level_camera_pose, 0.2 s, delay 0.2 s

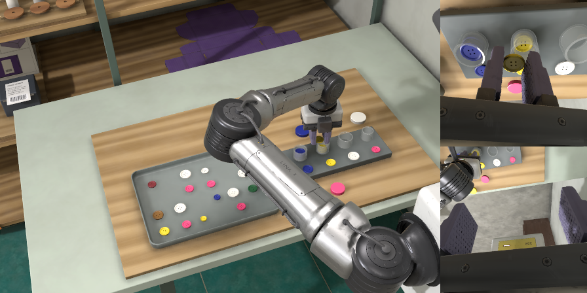R 343 664 1155, 0 100 0, 95 0 32, 94. L 202 1039 1054, 0 100 0, 100 0 8, 23. Base. Camera 1949, -4 71 70, 100 5 0
R586666539500600500595500532094 L551760514500600500600500508023 B500500500

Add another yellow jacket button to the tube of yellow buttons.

L554763514500600500600500507000
